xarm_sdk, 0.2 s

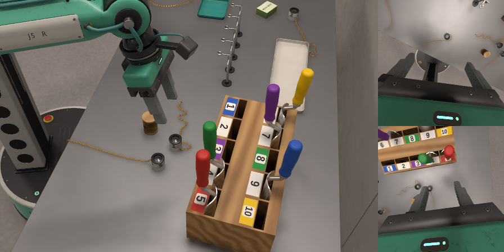R 469 -628 379, 24 -10 -97, -38 -92 0, 56. L 500 -30 409, 0 0 -100, 0 -100 0, 110. Camera 460 -1161 942, 7 65 -76, 99 -11 -1
right.set_servo_cartesian([469.3, -628.2, 379.4, 179.8, -14.8, -22.6])
right.set_gripper_position(432)
left.set_servo_cartesian([500.4, -30.2, 408.8, -179.9, 0.1, 0.0])
left.set_gripper_position(850)

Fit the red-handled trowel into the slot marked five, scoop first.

finish()
